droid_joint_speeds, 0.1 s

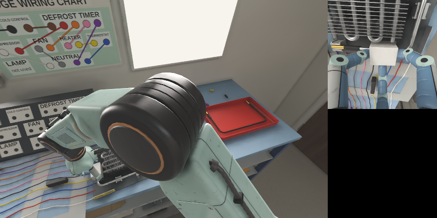R joints -45 30 91 -12 49 -105, 377 381 59, 6 1 -100, -92 38 -5, 38, tips 0 -33 147, 29 20 147, -11 7 141. Torso joints 210. Base. Camera 54 185 633, 69 -22 -69, -30 -95 0

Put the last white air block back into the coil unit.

[-0.01, 0.01, 0.03, -0.01, -0.04, 0.03, 0.84, 0.000, 0.000, 0.000, 0.000, 0.000, 0.000, 0.000, 0.000, 0.000, 0.000, 0.000, 0.000, 0.00]
